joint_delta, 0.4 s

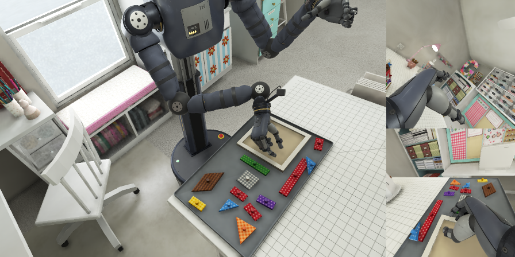R joints 33 -1 -56 81 -28 -94 139, 608 -1 59, 68 19 -71, 27 -96 0, 17, tips 15 25 124, 15 69 126, 6 43 74, -10 41 66, -21 39 60. L joints 17 21 18 127 74 -54 53, 510 222 433, 31 -95 5, -91 -31 -29, 96, tips 15 12 123, 21 -106 124, 4 -106 125, -13 -107 122, -28 -104 102. Torso joints 847. Camera 957 -444 794, -63 26 -74, 51 85 -14

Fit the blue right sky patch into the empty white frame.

R508518502518529536459499t500500500i500500500m500500500r500500500l500500500
